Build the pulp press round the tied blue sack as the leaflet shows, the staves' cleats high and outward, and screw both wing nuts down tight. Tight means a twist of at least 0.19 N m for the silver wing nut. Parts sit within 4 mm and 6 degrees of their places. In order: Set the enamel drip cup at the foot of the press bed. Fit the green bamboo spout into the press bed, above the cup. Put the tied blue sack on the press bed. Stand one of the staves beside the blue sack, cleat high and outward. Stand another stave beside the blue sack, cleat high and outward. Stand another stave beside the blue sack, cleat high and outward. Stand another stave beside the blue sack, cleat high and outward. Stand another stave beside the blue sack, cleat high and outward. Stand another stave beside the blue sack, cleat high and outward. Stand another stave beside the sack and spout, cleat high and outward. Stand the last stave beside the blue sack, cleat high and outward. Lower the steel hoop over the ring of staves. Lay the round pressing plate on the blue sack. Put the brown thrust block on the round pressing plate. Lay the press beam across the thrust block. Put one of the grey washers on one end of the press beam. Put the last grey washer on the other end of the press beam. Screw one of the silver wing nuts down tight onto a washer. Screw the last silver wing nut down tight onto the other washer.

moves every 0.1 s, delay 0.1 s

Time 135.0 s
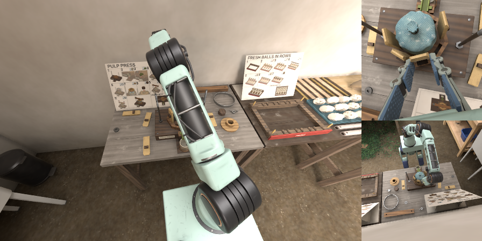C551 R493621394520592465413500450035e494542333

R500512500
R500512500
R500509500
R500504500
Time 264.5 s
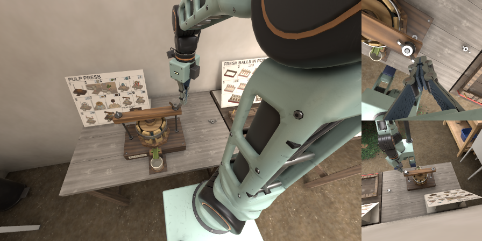C551 R505594355499600501557500582000e526499274

R482491502500494499500
R479495499499496500540
R480498499499496500500
R487500500
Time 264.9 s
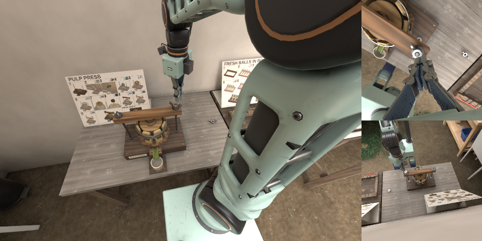C551 R498590355500600500550500587002e525499274

R494500500
hold
R500500500
hold
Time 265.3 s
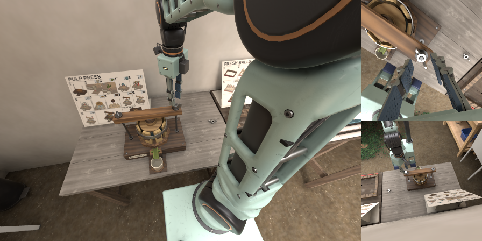C551 R496590355500600500549500587040e524499274

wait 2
R500504500501497500500
R500508500501494500500
R500512499500491500500
R500515500500489500500
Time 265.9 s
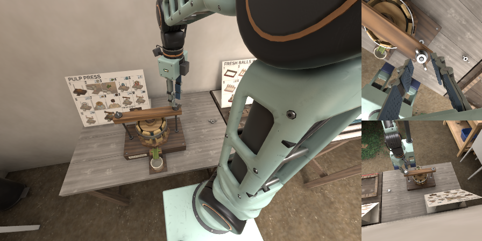C551 R496592355500600501545499589040e524499274

R500514500500490500500
R500510499500493500474
R500504500501496500500
R500501500
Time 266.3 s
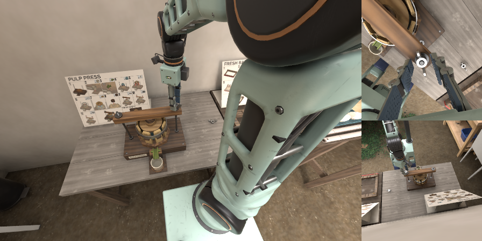C551 R496598355500600501532499595040e523499276

R500500500500500500500
R500500500
hold
R500500500500502500500
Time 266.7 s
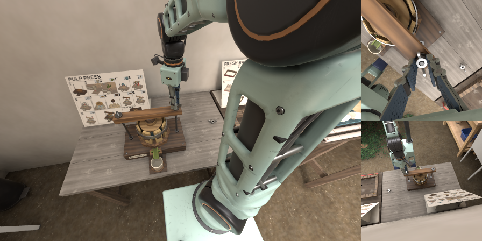C551 R496598355500600501531499595022e523499275

R500500500500511500500
R500500500500521500500
R500500500500534500500
R500500500500545500500
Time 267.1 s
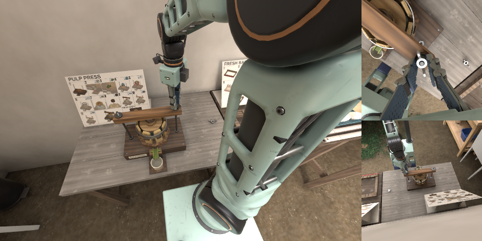C551 R496598355500600501545499589022e523499275

R500500500500549500500
R500500500500551501500
R500500500500550501500
R500500500500549500500
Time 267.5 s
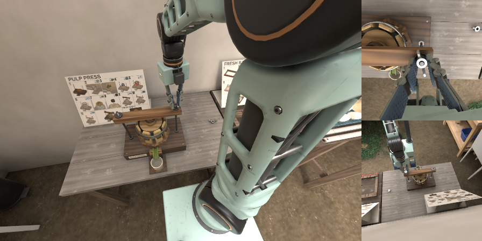C551 R496598355501600501593499538022e522499276

R500500500500549500500
R500500500500548500500
R500500500500543500500
R500500500501535500500e497500498
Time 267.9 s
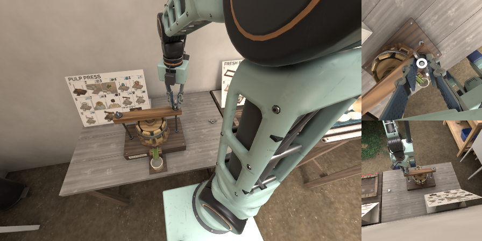C551 R496598355501600500597499474022e522499276

R500500500501530501500
R500500500500526501500
R500500500500520500490
R500500500500515500500
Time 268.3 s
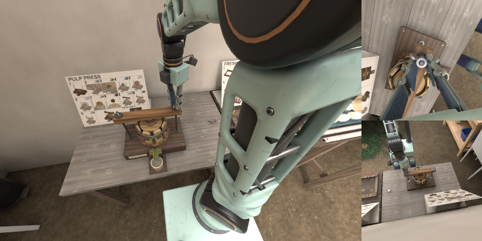C551 R495598355501600501572500431022e521499276

R500500500500509500500
hold
hold
hold
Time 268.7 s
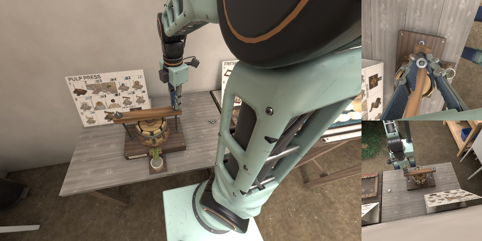C551 R496598355501600500559500419021e521499275

hold
R500500500500503500500
R500500500500505500500
R500500500500507500500
R500500500500507500500
hold
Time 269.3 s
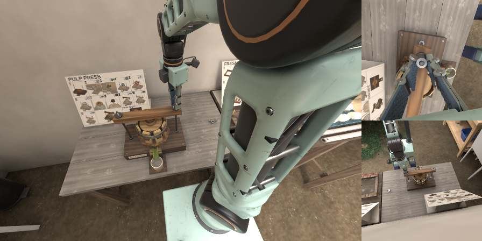C551 R496598355501600500557500418022e521499275

hold
R500500500500506500518
hold
hold
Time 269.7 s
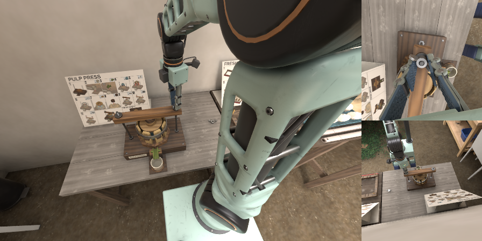C551 R496598355501600500554500416030e521499275

hold
hold
R500497500
R500493500
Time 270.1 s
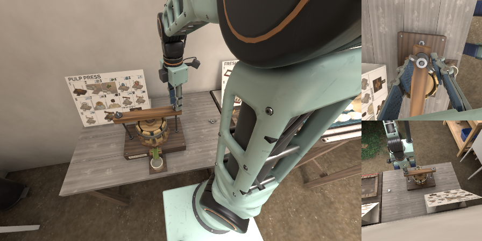C551 R496598355501600500552500415040e521499276

R501486501500499500500
R502481504500497499500
R504480511500492499500
R506483519499486498500
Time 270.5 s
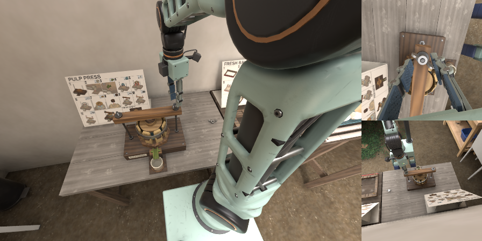C551 R496591356501600501555500416040e522499275

R511490528498478497500
R514498534498472497500
R518504538498467497500
R520510538498464498500
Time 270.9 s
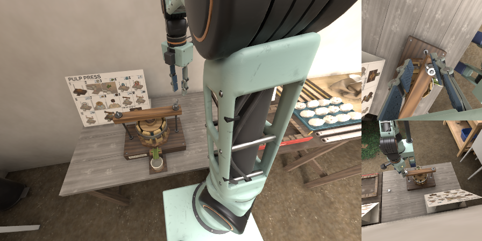C551 R501588368505600499580495441040e515501282

R522516533499463499500
R525520526499463500500
R526523516500463503500
R528527508501463504500
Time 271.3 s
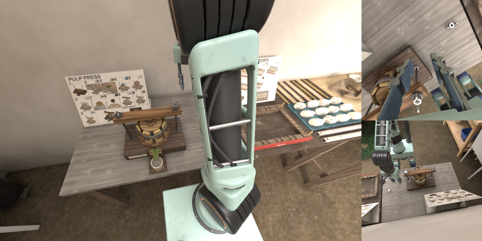C551 R511595381506600499599494492040e510506295

R530531500501463505500
R531533495501464505500e513499504
R531534493502465504500
R531535493502464502500
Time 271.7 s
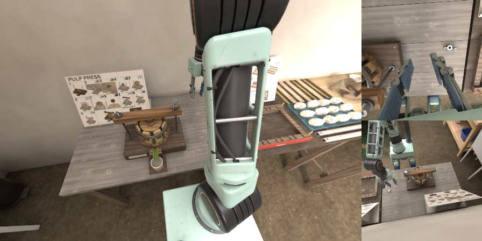C551 R524609381499600501589501545040e516506299

R531535495501464501500
R530536497501465500500
R530537499501465499500
R530537501501465498500
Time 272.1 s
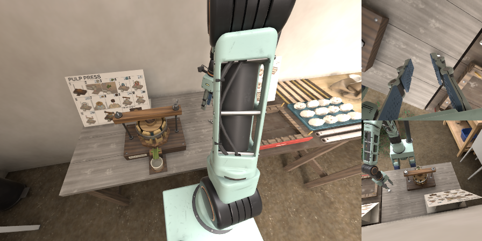C551 R536623380496600501559501581040e522508305

R528538502500466498500
R525538503500469498500
R520534503501476498500
R515530502501483498500
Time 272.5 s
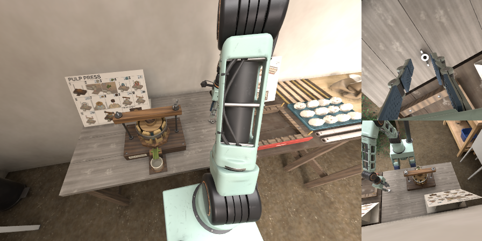C551 R549642381498600500509500600040e529514316

R508521501500490498500
R504513501500495499500
hold
R501501500
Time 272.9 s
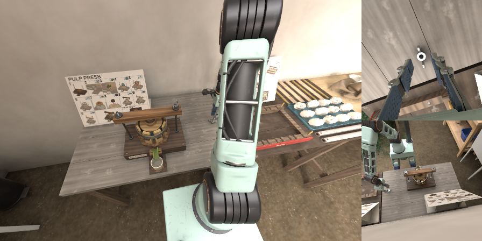C551 R553650381500600499495501600040e532519321

hold
hold
R499503500500499500500
R499506499
R500512499e497505505
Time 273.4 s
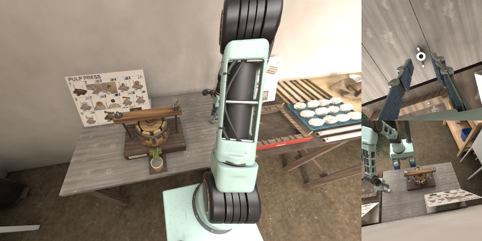C551 R553651381500600500495500600040e532519322

R500516499
R499517499
R500516500
R500512500
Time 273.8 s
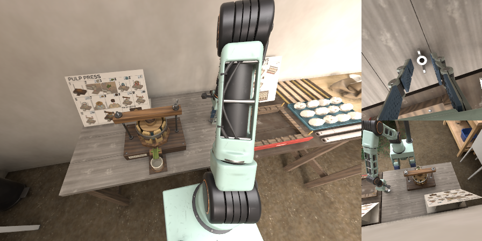C551 R553657381500600500494500600040e532522325

R500506501501500500500
R500502500
hold
R500500500
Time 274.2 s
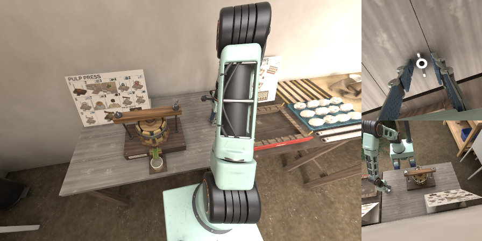C551 R553660381500600500494500600040e532524327

R500500500500500500474
hold
hold
hold
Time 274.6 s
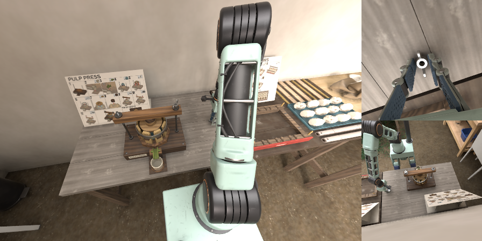C551 R553660381500600500494500600023e532524327

hold
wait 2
R500500500500500500490
hold
hold
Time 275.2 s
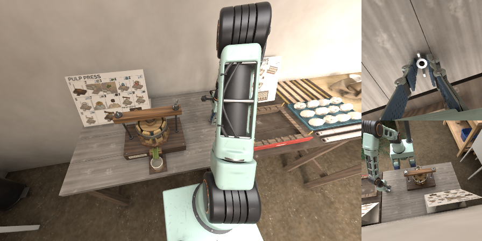C551 R553660381500600500494500600022e532524327

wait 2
R500497500
R500493500
R498485500
R496479500500499500500
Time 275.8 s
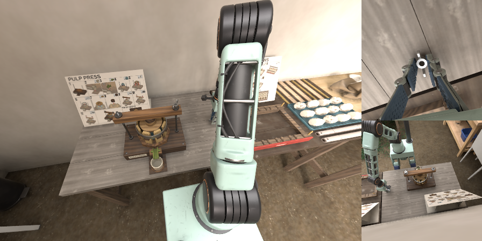C551 R553658381500600500494500600022e532523326

R490472500499497500500
R482468500498494500500
R472466501498492500500
R463465501498489500500
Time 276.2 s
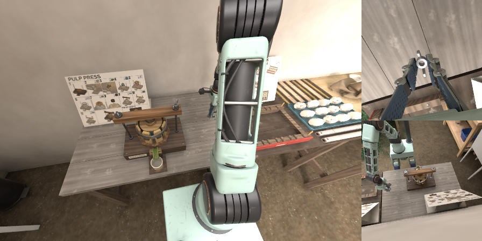C551 R548647381500600500490500599022e530517319

R456465500497487500500
R452467500497485501500
R449467501497484501500
R448467499497484501500e484494488
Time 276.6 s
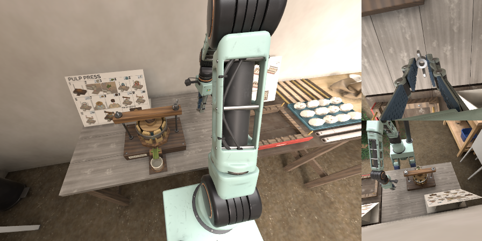C551 R530632381501600497471503596022e524512311

R447468498497483501500
R447469498498483502500
R447469497498482502500
R447469494498481501500
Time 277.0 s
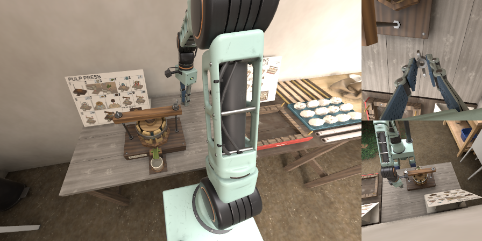C551 R504616380501600493445506583022e518510307

R449471491499481501500
R450471488499481501500
R451471484500480502500
R451472479501480502500
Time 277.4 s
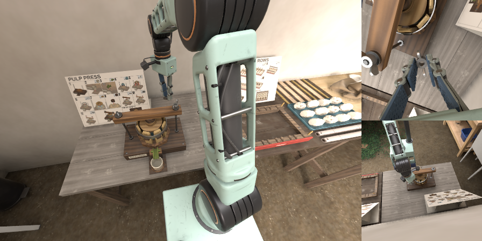C551 R485605376502600492426507567022e513509304

R453474474501481501500
R453476471501481501500
R453478468502481502500
R453480466502482502500
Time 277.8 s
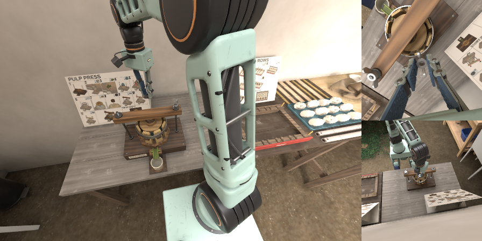C551 R464593366503600494409505542022e510507298

R454483465502484502500
R456488466502485502500
R464496471501487501500
R471504476501490501500
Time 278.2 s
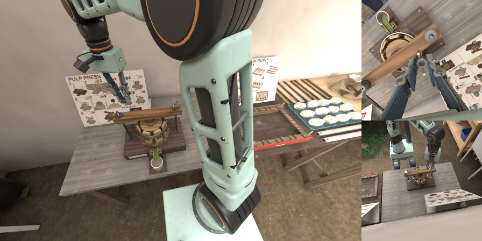C551 R442586349501600499401501515022e507506292

R479511484501493501500
R489514491
R496512497500499501500e496500498
R499507500
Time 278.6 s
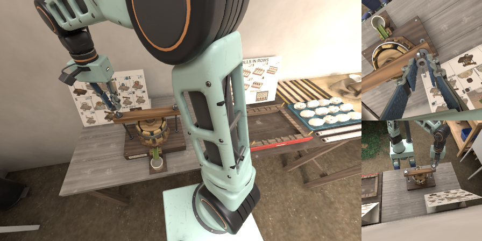C551 R434590343501600500400501507022e504506291

R500503500
hold
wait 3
R500501499
R500503499
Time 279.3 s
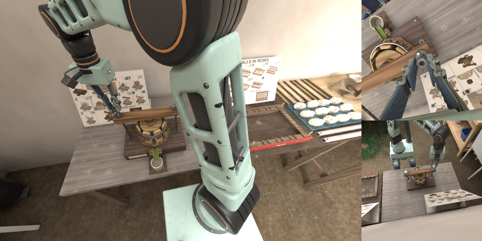C551 R434592343500600500400500507022e503506291

R500504499
R500506499
R500507499499500501500
R500508500
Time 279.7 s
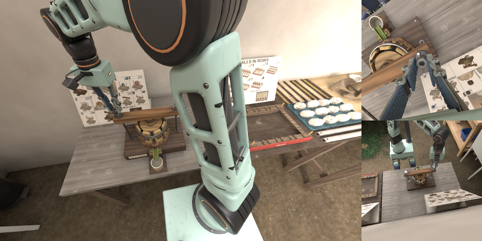C551 R434593343500600500400500507022e503506291

R500508500
R500506500500504499500
R500503500500512500500
R500502499500527500500
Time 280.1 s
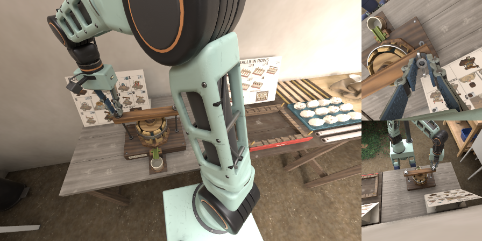C551 R434597343500600499400500509022e503507291

R500502499500542499500
R500502499500550499500
R500502500500553500500
R500502500500554500500
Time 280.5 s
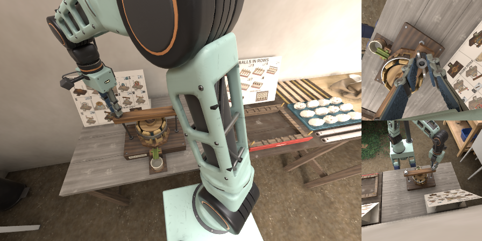C551 R434597343499600500420499560022e502506290

R500502500500554499500
R500502500499554499500
R500502500499554500500
R500501500500554500500
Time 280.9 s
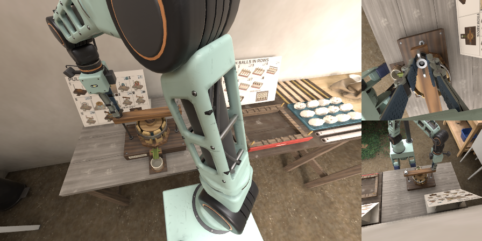C551 R434597343500600500488500599022e500506288

R500501500500555500500
R500501500500555500500e493501493
R500501500500555500500
R500501500499554500500
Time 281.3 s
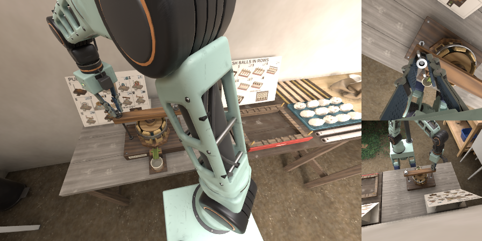C551 R434597343500600501564500577022e498507286

R500501500499553500500
R500501499500554500500
R500501499500552500500
R500501499500543500500
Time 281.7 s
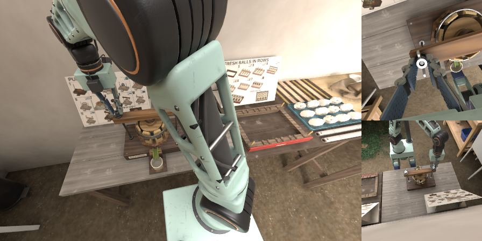C551 R434597343500600500600500507022e496507284

R500501499500531500500
R500501499500516500500
hold
hold
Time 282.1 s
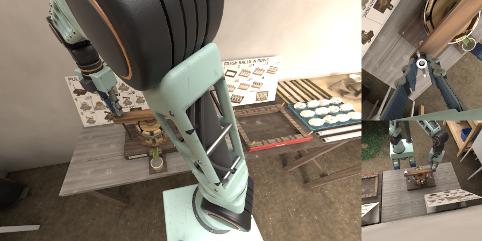C551 R434597343500600500592500460022e495507282

R500501499499500500514
R500501499499500500510
R500501500
hold
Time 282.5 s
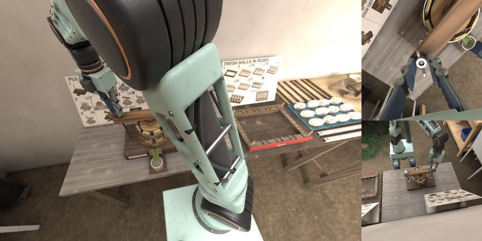C551 R434597343500600500591500459031e495507283

R500499501
R500493500
R499487500
R496485501
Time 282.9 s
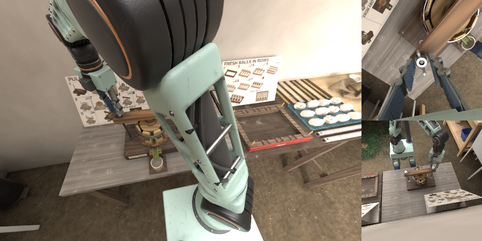C551 R434595343500600500591500460032e495507283

R492487503500499500468
R484493504500498500500
R480500504500496500500
R485506510500494500500
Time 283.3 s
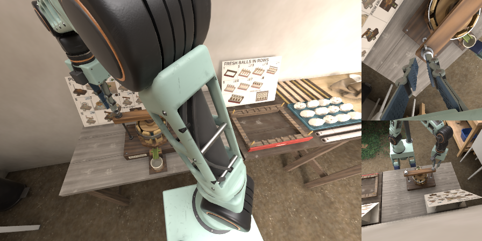C551 R430591344500600500592500461019e493508284

R497509516500493500500
R516507518500492500500
R531503515500491500500
R537501500501490501500
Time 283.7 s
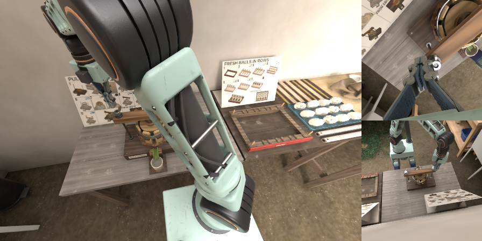C551 R431594350501600499596499472000e490511288

R534500483501490501500
R522500468500490500500
R504499462500491499500
R484500465499491499500
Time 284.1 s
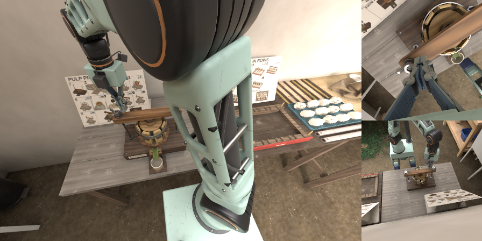C551 R442594342499600500599501487000e502504282

R470500475499490499500
R462501495499490499500e472511505
R462502512500490500500
R474501528500490501500
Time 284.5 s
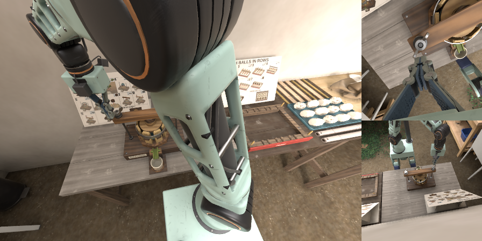C551 R430594335501600500600499501000e498505280

R492500539500491501500
R512500537500491501500
R528501527500491500500
R537500509500491501500
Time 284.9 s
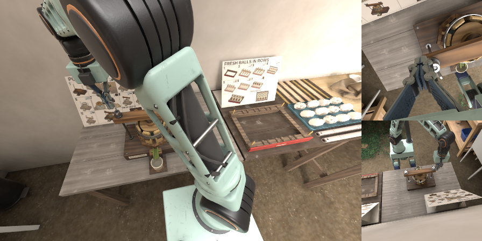C551 R429594349500600499599500516000e491511288

R538500492501490501500
R528500474501490500500
R512499463500491499500
R493500463500491499500
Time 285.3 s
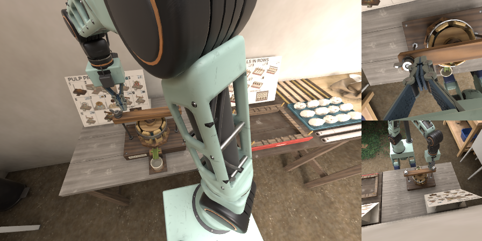C551 R442594344499600500596501529000e501505284

R476500470500490499500
R464501486499490499500
R461501504499490500500
R470501523499491500500
